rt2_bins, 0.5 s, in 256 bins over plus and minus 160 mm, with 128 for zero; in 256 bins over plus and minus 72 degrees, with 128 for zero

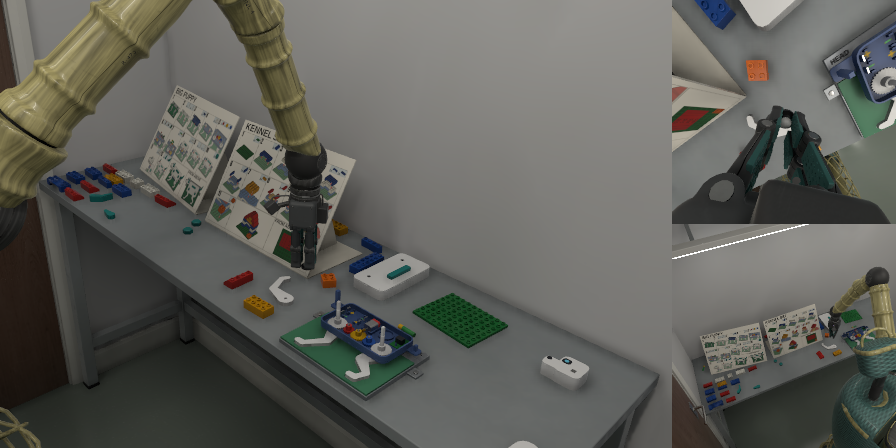R 635 -470 99, 0 1 -100, -94 -34 0, 14. Base. Camera -466 -1081 781, 81 40 -43, 45 -89 3

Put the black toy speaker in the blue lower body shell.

0 93 39 143 128 128 171 236 128 128 128
